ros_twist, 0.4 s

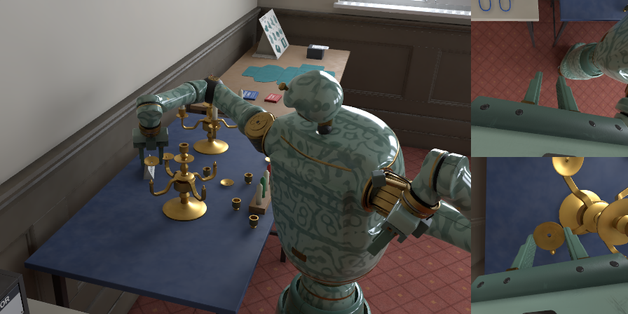R 336 -529 201, -10 -17 -98, -88 48 1, 49. L 334 351 383, 14 -41 -90, -94 -34 1, 26. Base. Camera 1095 809 985, -57 -69 -45, -78 63 3

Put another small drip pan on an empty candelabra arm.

right_twist: {linear: {x: 0.088, y: 0.153, z: -0.019}, angular: {x: 0.36, y: -0.17, z: 0.23}}
right_gripper: {position: 0.039}
left_twist: {linear: {x: 0.000, y: 0.000, z: 0.000}, angular: {x: 0.00, y: 0.00, z: 0.00}}
left_gripper: {position: 0.026}
cmd_vel: {linear: {x: 0.000, y: 0.000}, angular: {z: 0.000}}
